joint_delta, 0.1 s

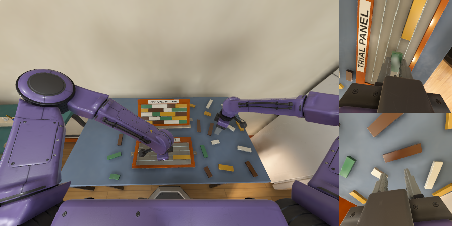R joints 126 44 26 105 -51 -61 -6, 474 -297 63, -5 0 -100, 86 -51 -4, 40. L joints 115 14 52 127 -77 -63 42, 327 33 62, 10 1 -99, -99 -12 -10, 22. Torso joints 817. Base. Head 0 52. Camera 126 0 666, 62 0 -78, 0 -100 0

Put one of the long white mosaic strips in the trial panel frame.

R464524500385534486463500 L471356557413531479542492 B500500500
